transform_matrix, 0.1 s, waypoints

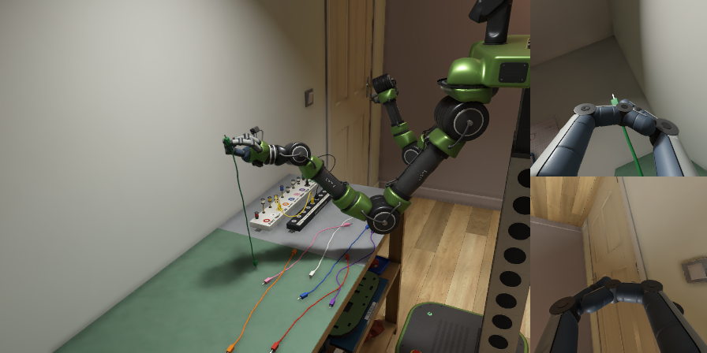R 538 -506 1143, 57 -63 -53, 78 62 9, 0, tips 0 -17 145, 12 -21 97, -12 20 147. L 606 639 1286, 17 82 55, 89 11 -45, 0, tips 0 9 146, 12 21 98, -12 -11 144. Base. Camera -52 1500 1624, 50 -78 -39, -85 -52 -7
right matrix: -0.273 0.779 0.565 0.538 0.467 0.621 -0.630 -0.506 -0.841 0.092 -0.533 1.143; gripper: 0.000; thumb: 0.000 -0.017 0.145; index: 0.012 -0.021 0.097; middle: -0.012 0.020 0.147
left matrix: 0.428 0.888 0.170 0.606 -0.563 0.115 0.818 0.639 0.707 -0.446 0.549 1.286; gripper: 0.000; thumb: 0.000 0.009 0.146; index: 0.012 0.021 0.098; middle: -0.012 -0.011 0.144
base: 0.000 0.000 0.000

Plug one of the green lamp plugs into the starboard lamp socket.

right matrix: -0.283 0.774 0.566 0.539 0.462 0.627 -0.627 -0.506 -0.840 0.085 -0.535 1.143; middle: -0.012 0.019 0.146
left matrix: 0.466 0.865 0.184 0.581 -0.726 0.255 0.639 0.535 0.506 -0.431 0.747 1.322; thumb: 0.000 -0.002 0.141; middle: -0.012 0.005 0.137
base: 0.000 0.000 -0.001
